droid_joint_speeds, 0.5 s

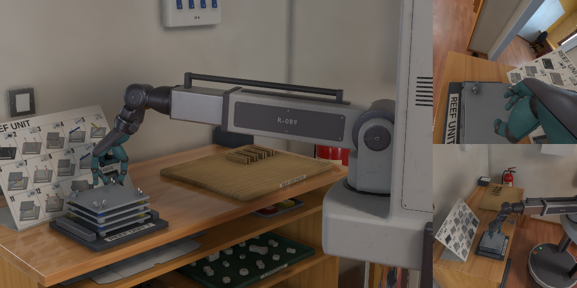R joints -5 94 119 9 -66 -24, 737 94 147, -10 -11 -99, 88 44 -14, 39, tips 15 27 122, 21 93 122, 6 68 123, -9 31 78, -19 32 70. Torso joints 684. Base. Camera -170 1301 627, 43 -87 -25, -90 -44 -1

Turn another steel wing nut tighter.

[-0.06, -0.03, 0.000, 0.44, -0.22, -1.53, 0.58, 0.000, 0.000, 0.000, 0.000, 0.000, 0.000, 0.000, 0.000, 0.000, 0.000, 0.000, 0.000, 0.000, 0.000, 0.000, 0.000, 0.000, 0.000, 0.000]
